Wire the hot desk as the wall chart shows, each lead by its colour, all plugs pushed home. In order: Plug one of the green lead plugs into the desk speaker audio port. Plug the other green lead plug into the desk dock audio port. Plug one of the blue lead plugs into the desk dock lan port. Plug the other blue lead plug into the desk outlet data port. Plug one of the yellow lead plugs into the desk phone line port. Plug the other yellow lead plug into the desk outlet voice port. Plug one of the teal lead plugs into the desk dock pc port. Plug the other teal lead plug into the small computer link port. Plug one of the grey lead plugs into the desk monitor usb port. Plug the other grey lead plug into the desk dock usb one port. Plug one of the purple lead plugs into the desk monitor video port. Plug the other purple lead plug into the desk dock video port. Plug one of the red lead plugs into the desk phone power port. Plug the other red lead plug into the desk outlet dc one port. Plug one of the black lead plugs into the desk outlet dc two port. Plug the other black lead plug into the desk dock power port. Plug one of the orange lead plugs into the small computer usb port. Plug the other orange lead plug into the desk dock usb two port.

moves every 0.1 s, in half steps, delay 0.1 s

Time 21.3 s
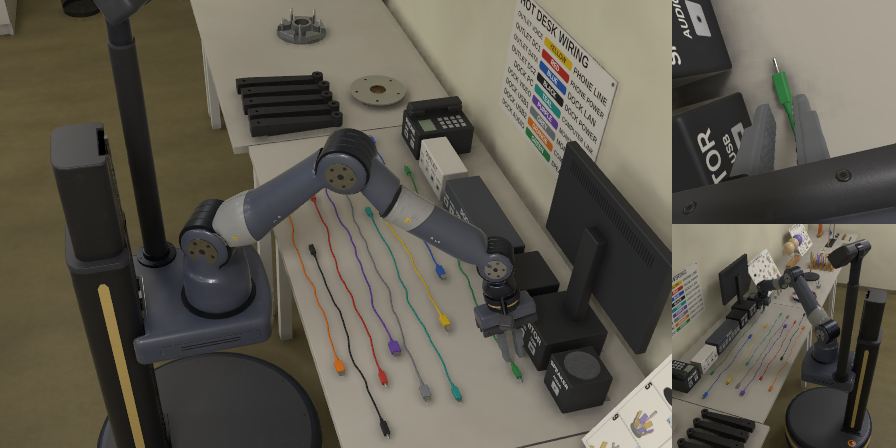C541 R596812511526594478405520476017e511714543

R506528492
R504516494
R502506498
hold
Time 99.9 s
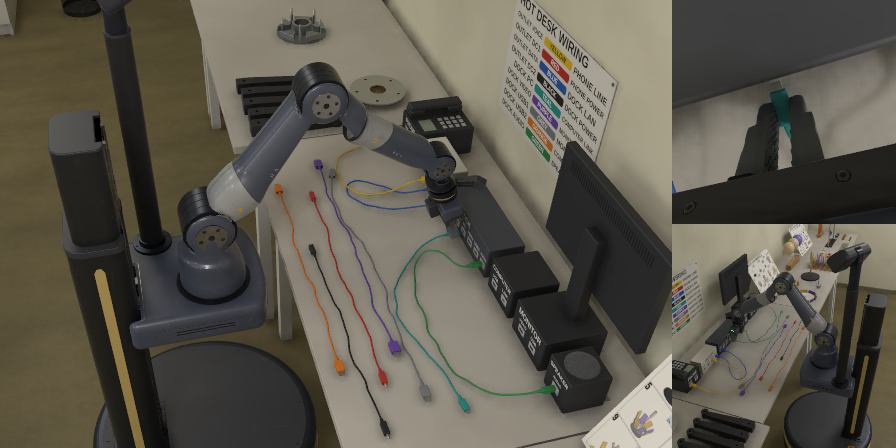C541 R577814608527596507524500403012e498704587

R510498502
R512498502
R516500502502500500500
R518500504
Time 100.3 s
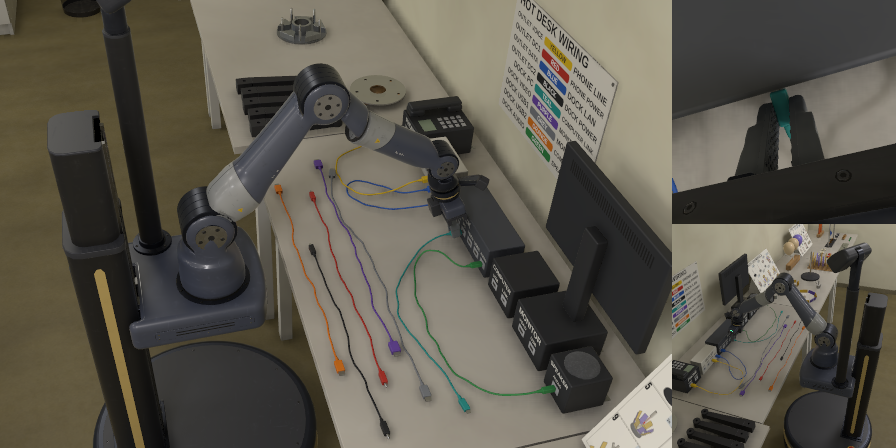C541 R579813608526596507524500403012e499705587

R520500504
R518500504
R524500506
R502500500500500498500
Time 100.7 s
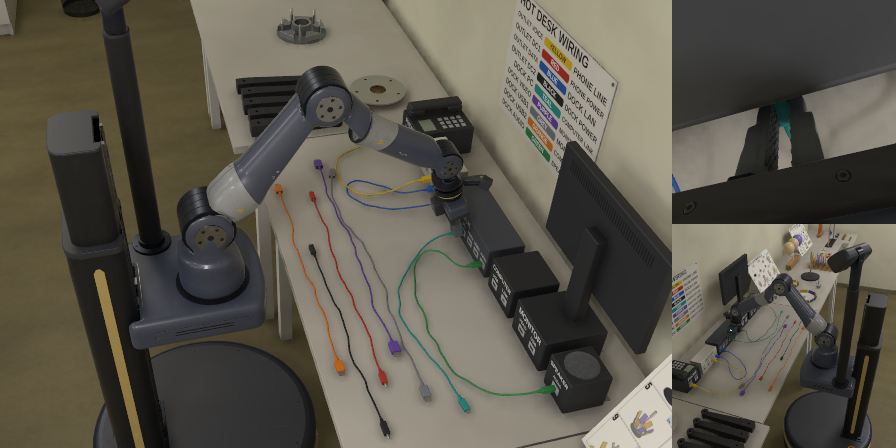C541 R580813608524597507524501403012e500707587

hold
hold
hold
hold
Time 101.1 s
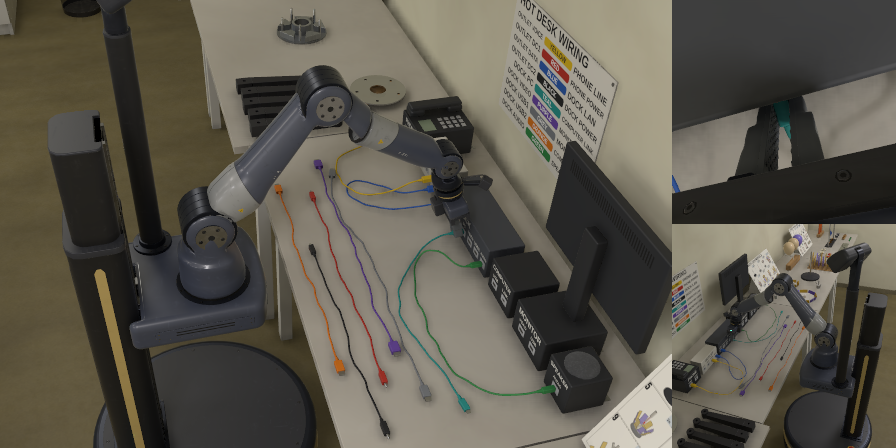C541 R580813608524597507524501403012e500706587

hold
R500500500500500496500
R498500498
hold
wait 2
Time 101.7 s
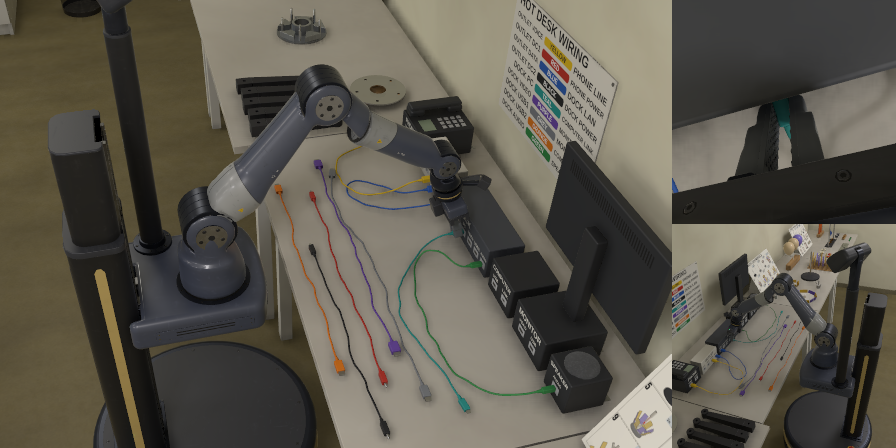C541 R580813608526596507524500403012e499706587

hold
R496500498
R496502498
hold
R496502498500500500500
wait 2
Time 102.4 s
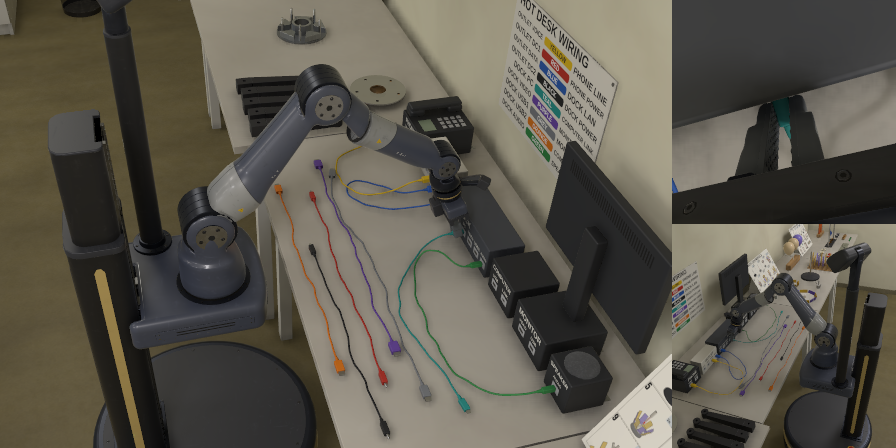C541 R580814608527596507524500403012e499706587

R498498498500500500500
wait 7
R498498498500500500510
R498498498500500500508
hold
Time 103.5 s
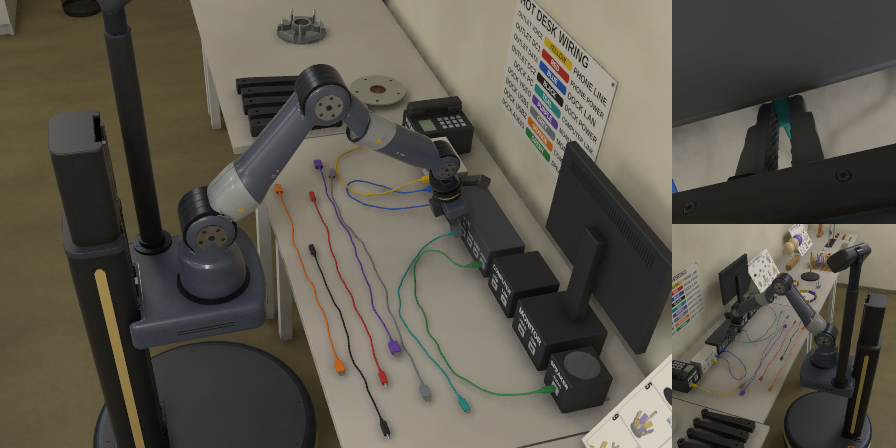C541 R580814608527596507525500403016e499706587

hold
R498496500
R492490496500504502500
R484480490500508502500
R479470468500516500500
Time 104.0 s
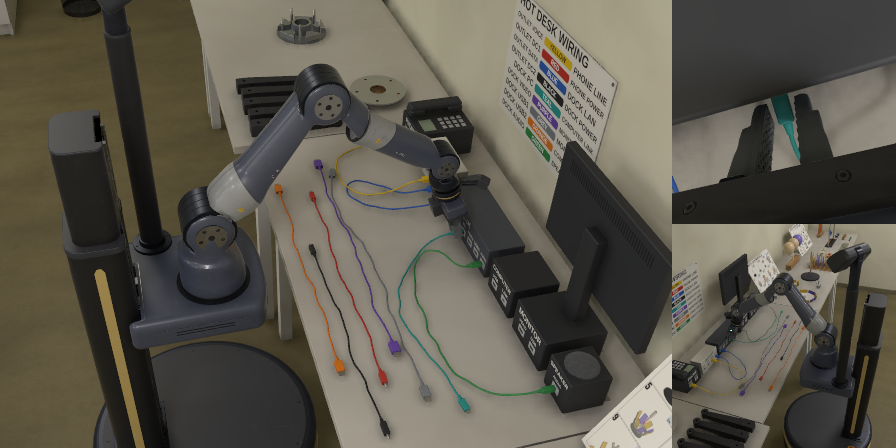C541 R579813608526596507524500403020e498705587

R477464440500524500500
R482472410500532500500
R488480386500538500500
R490488370500542502500
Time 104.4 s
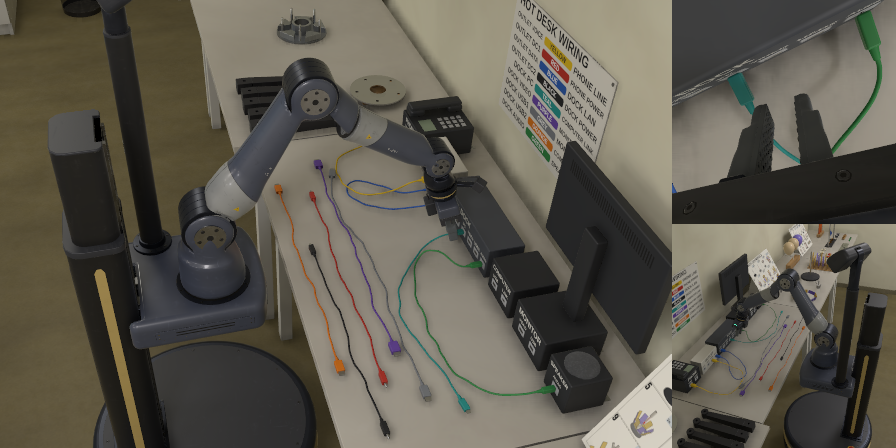C541 R575807596527596502507501400020e492699582

R490492368500542502500
R490494364498544500500
R490496362498544500500
R489498360500546500500
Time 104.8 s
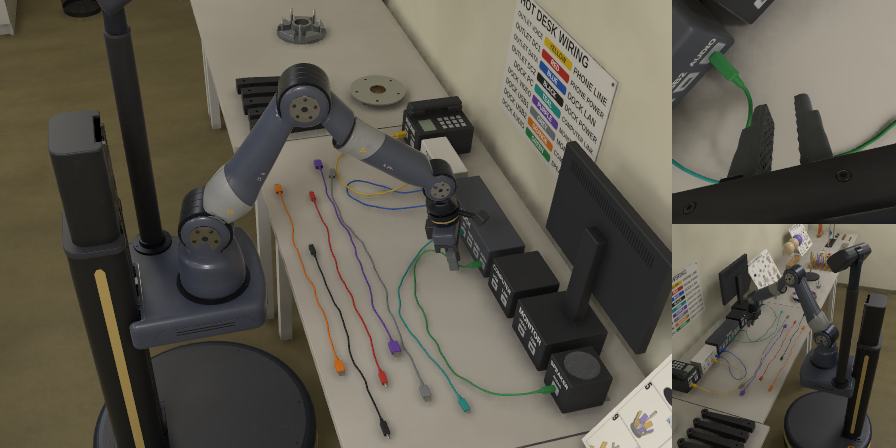C541 R573805568526596494475501403020e490697571

R491500360500546500500
R492500362498544502500
R492500364498544502500
R492500366498544500500
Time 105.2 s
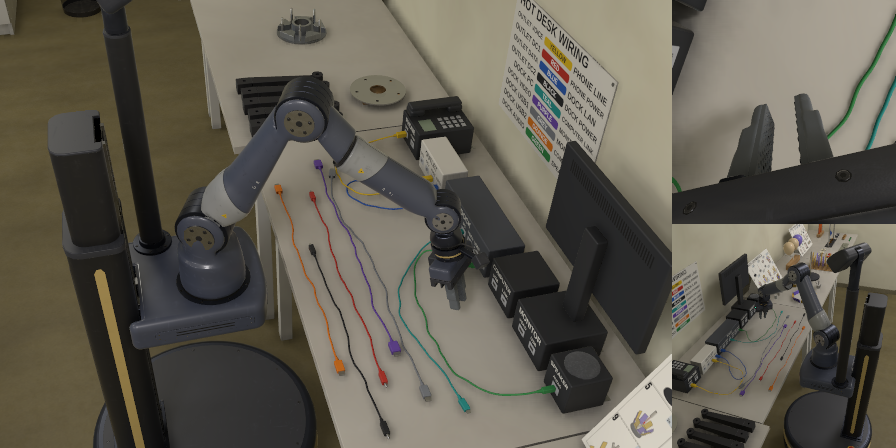C541 R571805538521597486444500417020e491698560

R490502364498542500500
R490504368500542500500
R492508374500542500500
R492516392498538500500
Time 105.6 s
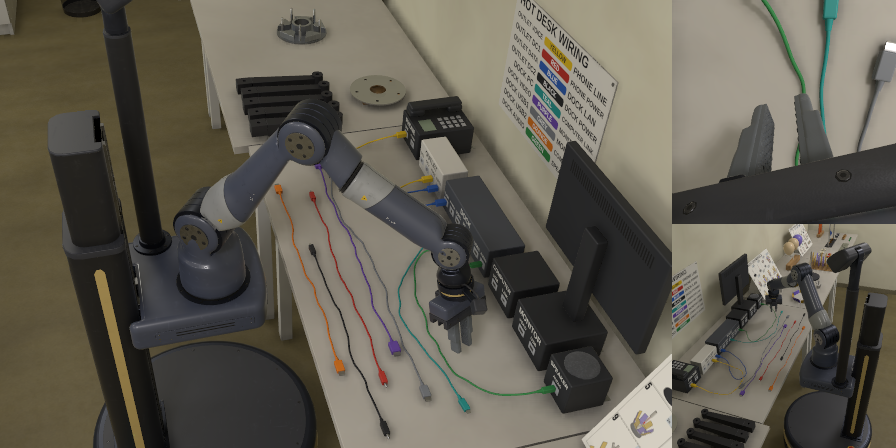C541 R569805509515597480420500439020e494703548

R493520420498534500500
R497518454498524500500
R498516480500516500500
R498508496
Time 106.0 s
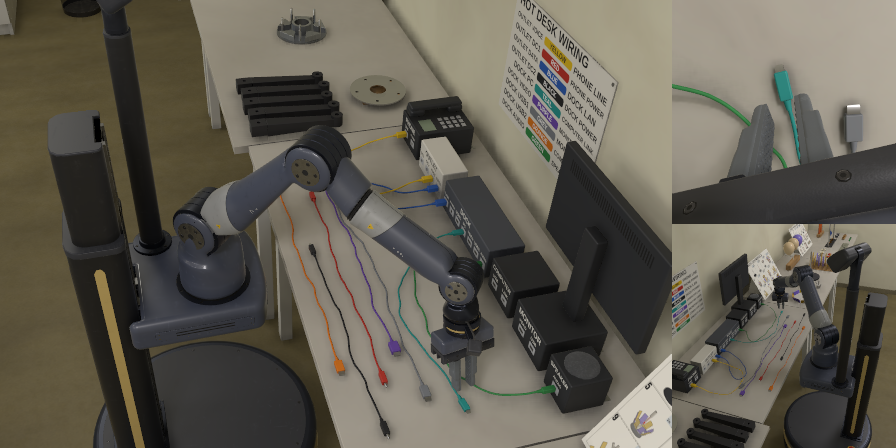C541 R568809491509597477408500461020e498710539

R500502500
hold
hold
hold
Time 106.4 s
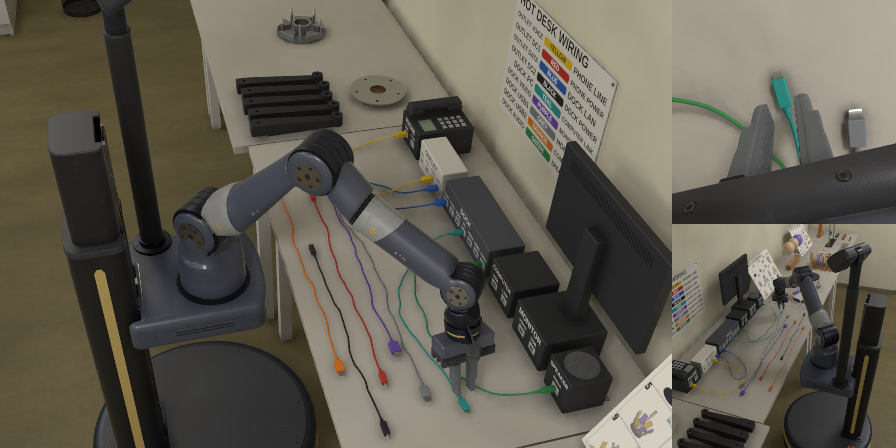C541 R568811490509597476407500464020e498711539

hold
R498498502
R500498504
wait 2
R498498500
hold
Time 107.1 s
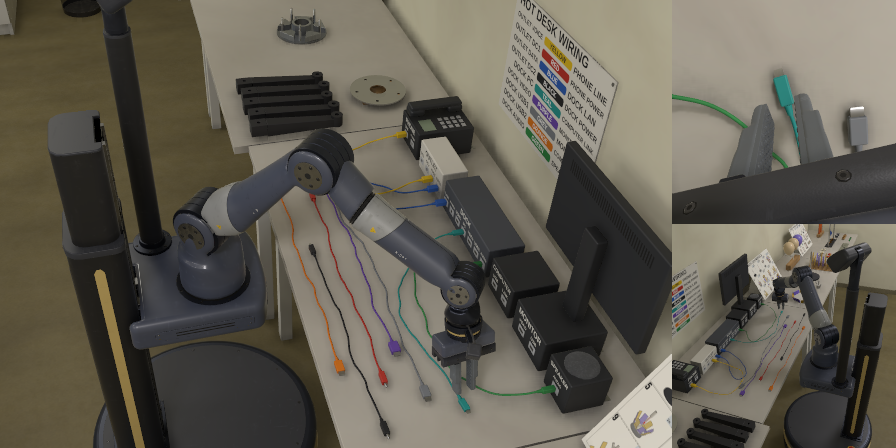C541 R568811490509597476407500464020e498711539

R500504500
R500516496
R502526494
R502534492498502498500
R502532494
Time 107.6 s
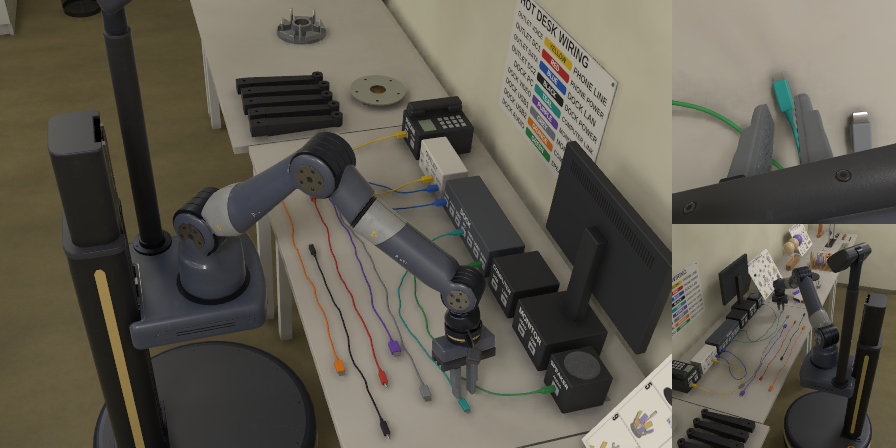C541 R568814490509597476407500464020e500713538

R500524496
R500512498
R500504498
hold
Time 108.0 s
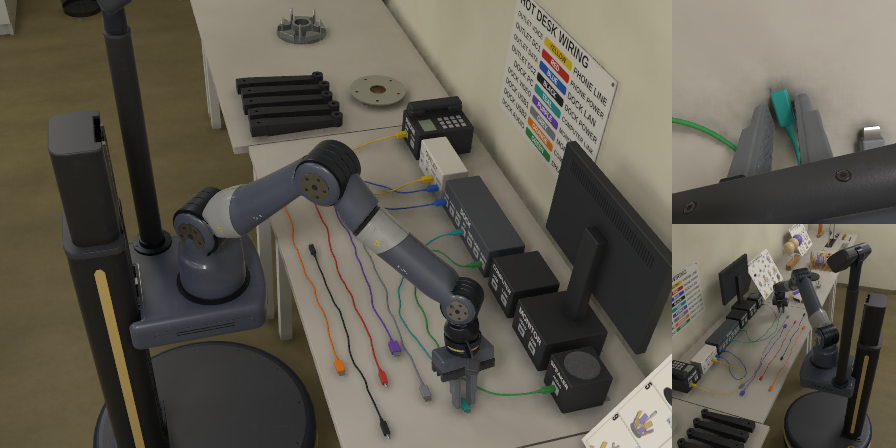C541 R569819488509596475406500465020e502715537

hold
hold
R498498502500500500480
hold
hold
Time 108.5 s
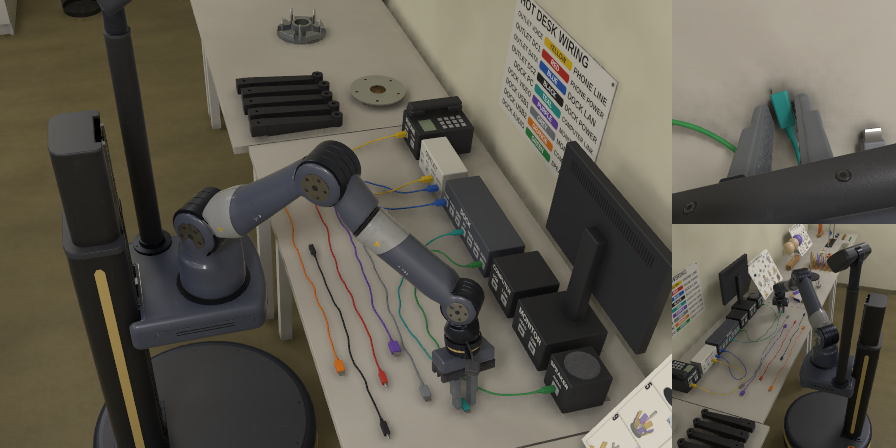C541 R569820488509596475406500465016e502716537

hold
R500494500
R500484500500498500500
R500470502500494500500
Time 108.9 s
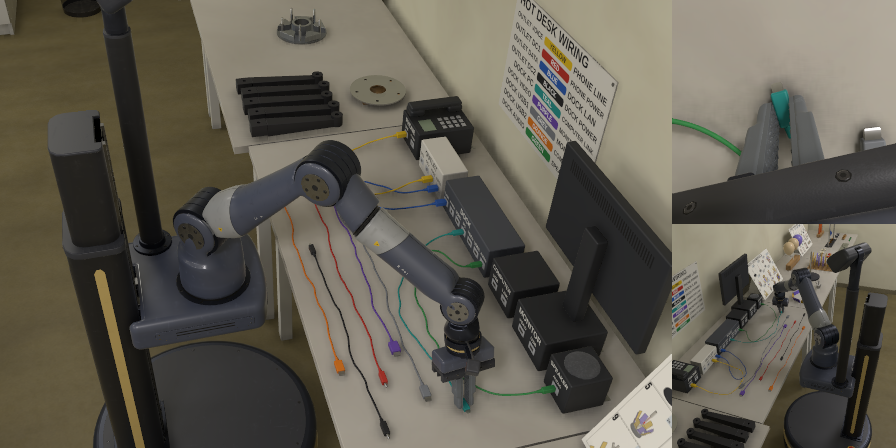C541 R569819488509596475406500465012e502715537

R500452504500492500500
R502446514500486500500
R509450532500474500500
R515464554500462500500
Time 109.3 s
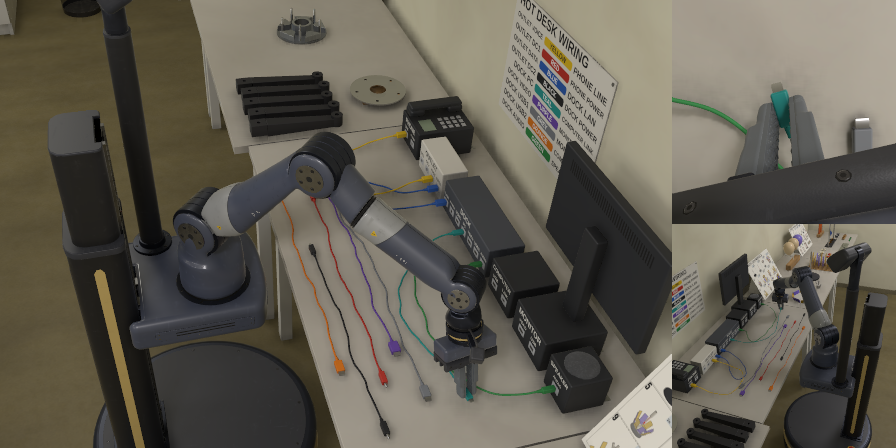C541 R570810490511596476409500458012e499711539

R521474576500452500500
R526484588500446500500
R526492592500444500500
R526496592500444500500
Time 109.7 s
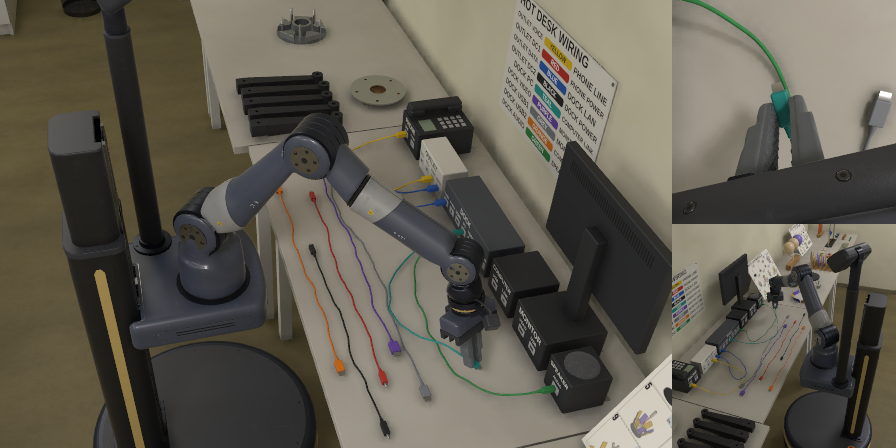C541 R574805505518596481428500430012e496706546

R528498592500444500500
R528498592500444498500
R528500594502442498500
R528502592502442500500
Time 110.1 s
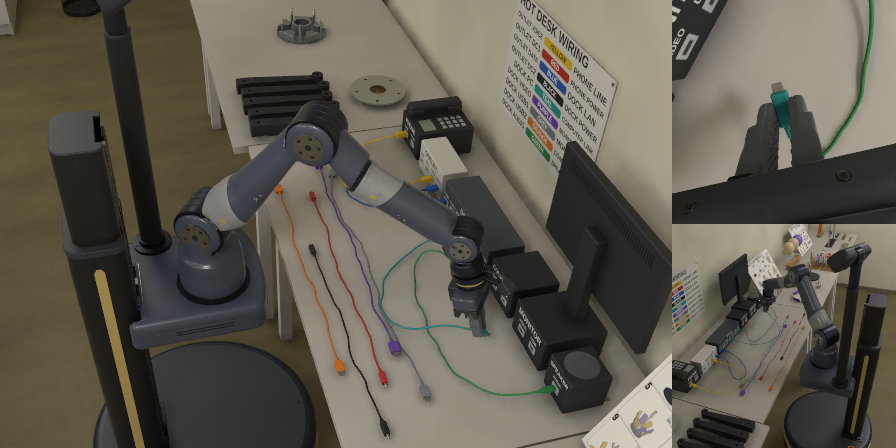C541 R580804524525596490463500407012e497704553

R526506590500444500500
R525510584500448500500
R523516568500456498500
R521524548502466498500
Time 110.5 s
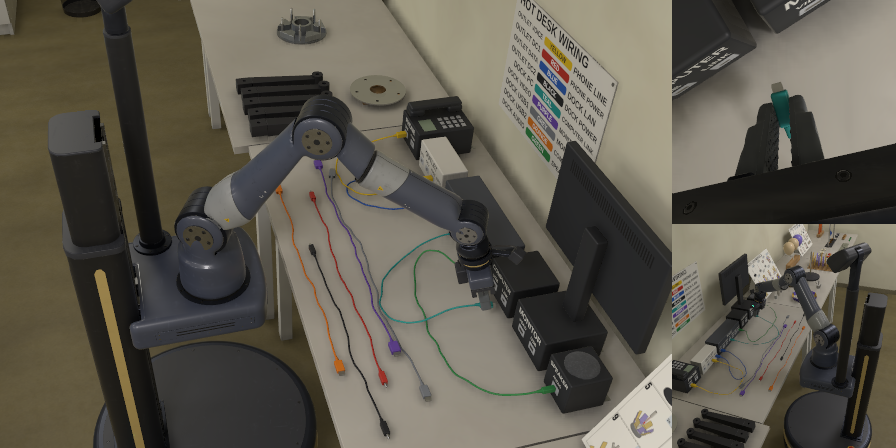C541 R586806544527596501505500400012e500706558

R516528528502476500500
R512528512500486500500
R508520502
R504510500500498498500
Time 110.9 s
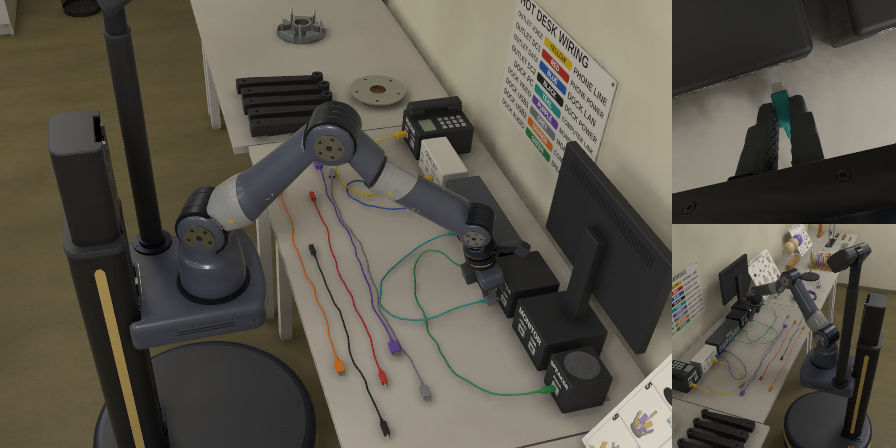C541 R590812551526596507524500403012e505710560

R500504500500498500500
hold
hold
hold
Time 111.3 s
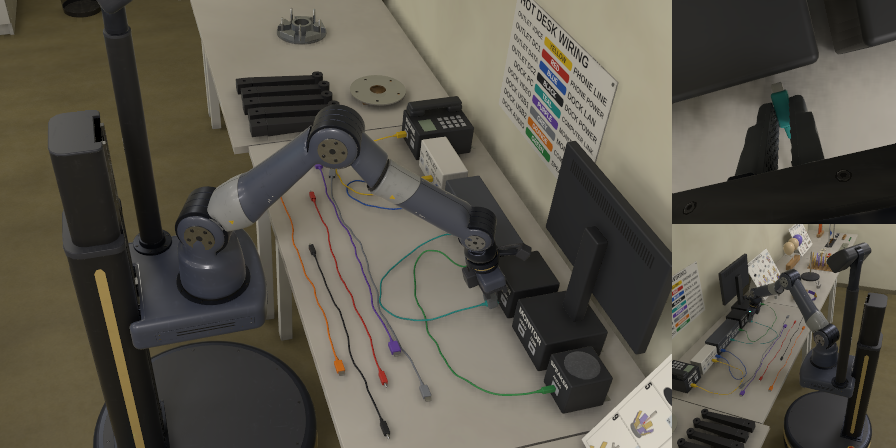C541 R591814551526596507526500403012e506711559

hold
R498498498
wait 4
R500498500500500498500
R504498500
R504496502
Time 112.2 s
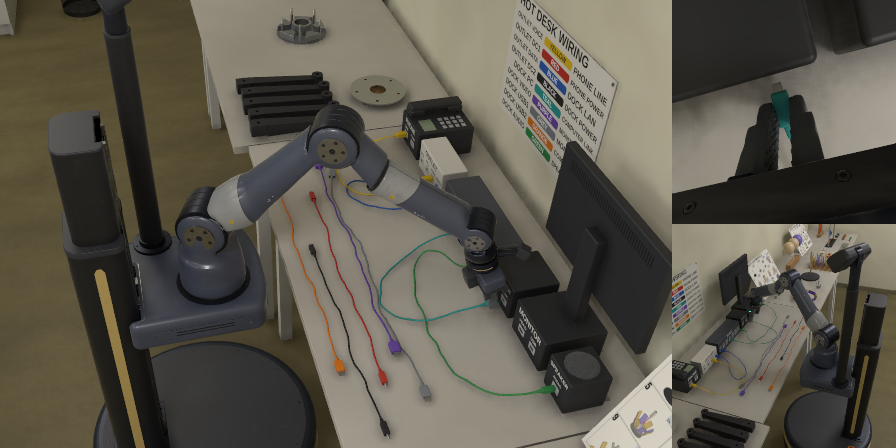C541 R591813551527596507526500403012e505711559

R504498502
R508498502
R510498504
R510498504
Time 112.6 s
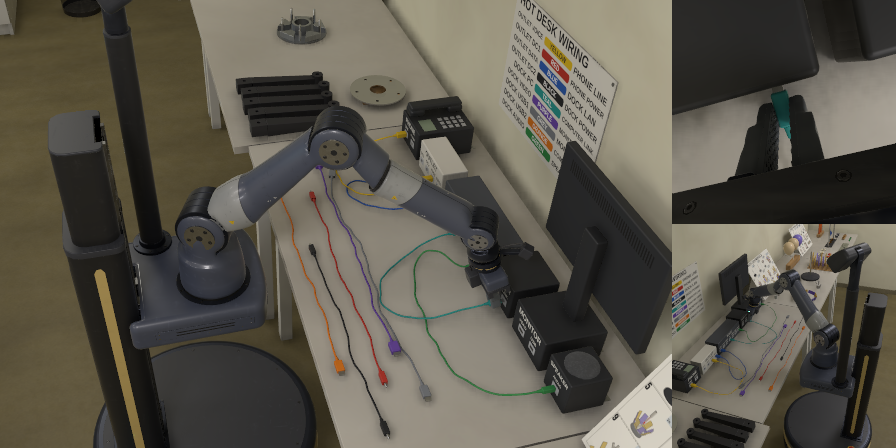C541 R593813551526596507526500403012e506712559

R512498504502500498500
R514498504
R518498504
R520498506
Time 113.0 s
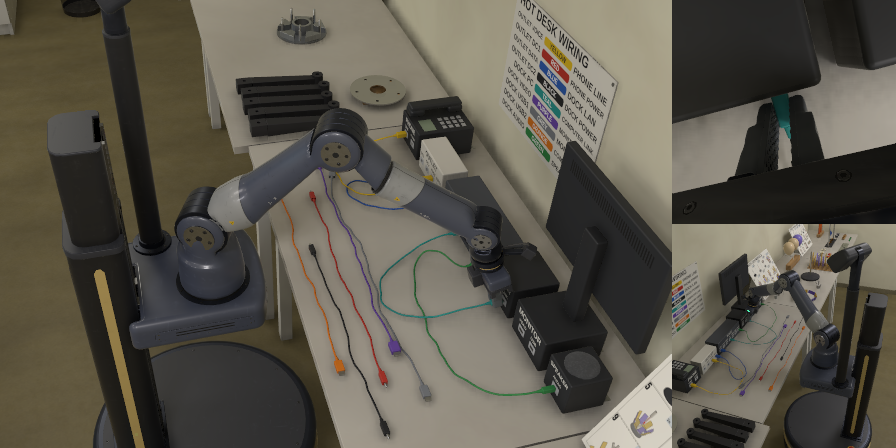C541 R594813551525596508526501403012e507713559

R520498506
R524498508
R500500500500500498500
R500500500500500494500
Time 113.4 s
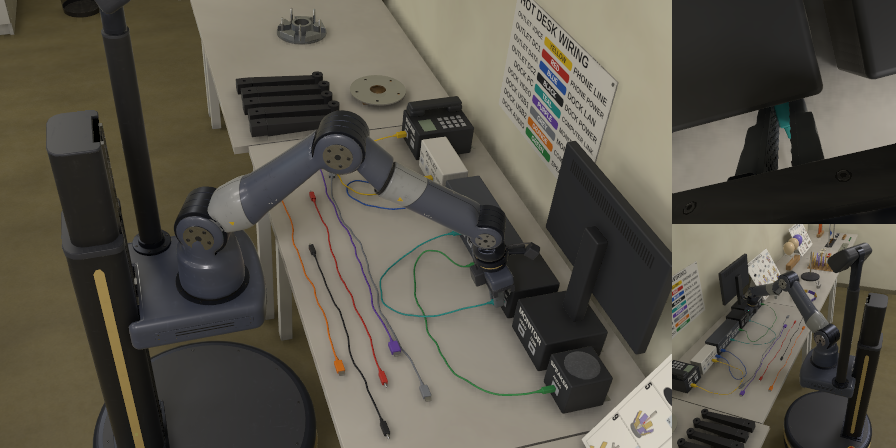C541 R595813552524597507525501403012e509715560

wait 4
R498498500500500500500
hold
hold
hold
R498498500500500500510
R498498500500500500508
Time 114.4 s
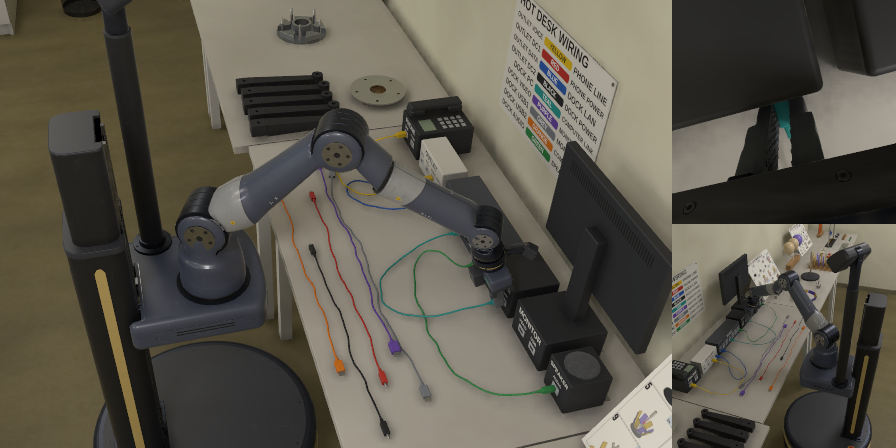C541 R595813552526596507525501403012e508713560

hold
hold
hold
R494490498500502498500
R488480494500508496500
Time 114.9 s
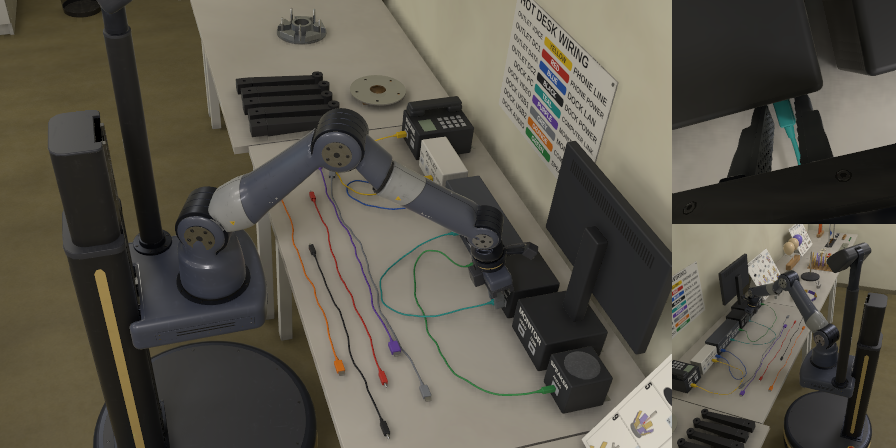C541 R594813552526596507525501403020e508713560

R472470481500520498500
R457466463500534500500
R447468445502546500500
R441480431502554500500
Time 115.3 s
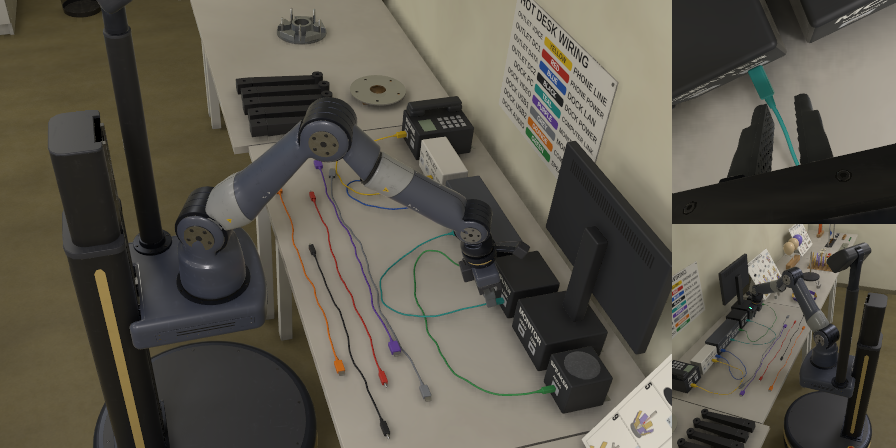C541 R588807546528596502506500400020e502707559

R439488423500560500500
R439494421500562502503
R441498423502562502500
R441500421502562500500
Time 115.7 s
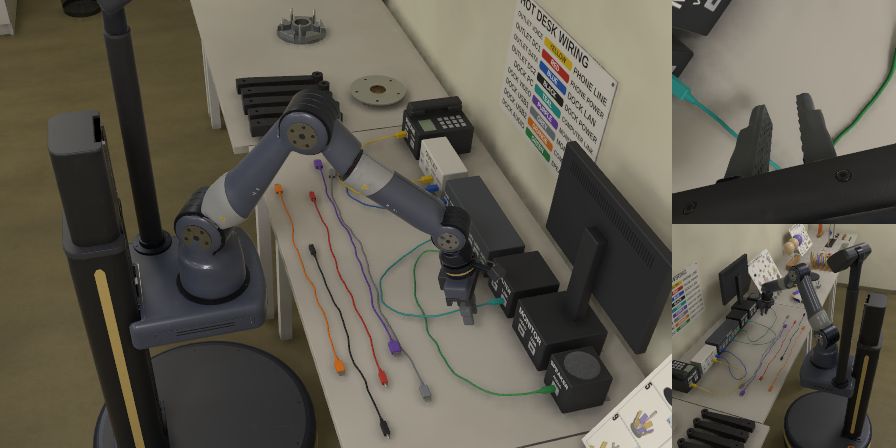C541 R575805529526596491462501407023e493701556

R441500421500562500500
R439500421500562500500
R441504425500560502500
R443508425502560502500
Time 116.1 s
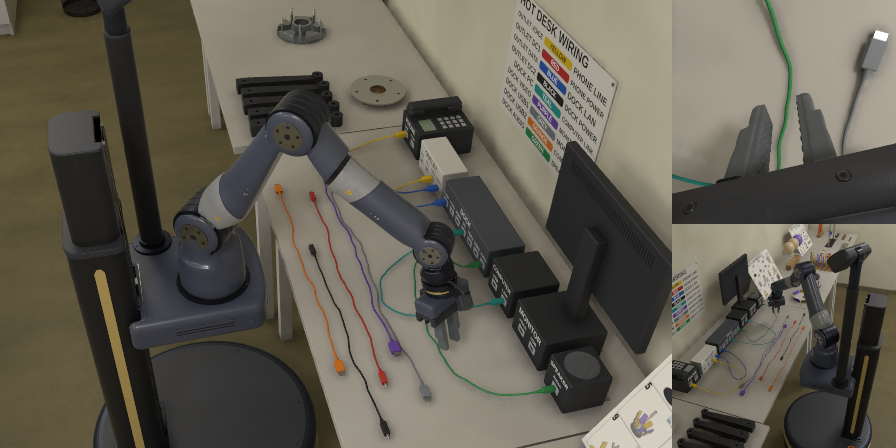C541 R562805512519596481424502435023e488698551

R449516433502556500500
R457522445500552500500
R471522467500538502500
R486518484500524500500
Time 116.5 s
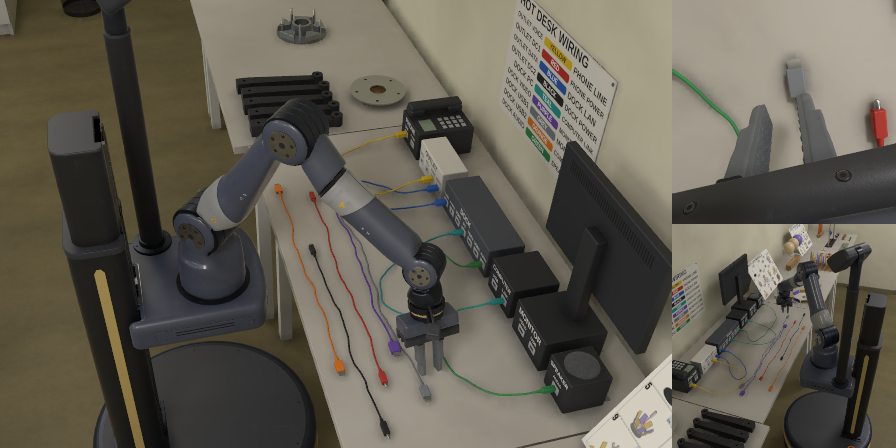C541 R552809499510597476405502470023e487699546

R496512494
hold
R500500502500500500500
hold
